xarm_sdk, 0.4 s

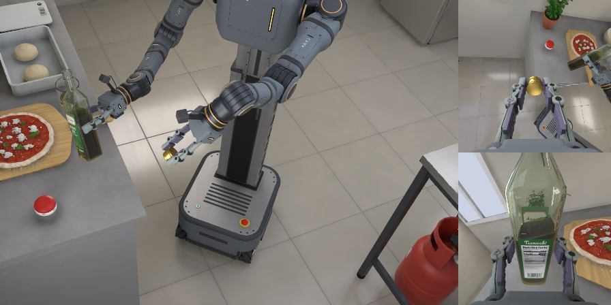R 569 -376 179, 92 -38 -9, -39 -85 -35, 61. L 700 -26 360, 30 -55 -78, -72 -66 19, 31. Camera 1473 291 1337, -64 -15 -75, -33 94 10
right.set_servo_cartesian([568.8, -376.4, 178.9, -105.3, -68.9, -98.3])
right.set_gripper_position(485)
left.set_servo_cartesian([699.9, -26.2, 360.5, 166.0, -36.7, -38.9])
left.set_gripper_position(248)

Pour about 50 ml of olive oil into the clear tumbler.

right.set_servo_cartesian([645.2, -313.3, 172.5, -129.6, -79.9, -68.2])
right.set_gripper_position(408)
left.set_servo_cartesian([699.4, -25.8, 360.8, 165.9, -36.8, -38.8])
left.set_gripper_position(0)
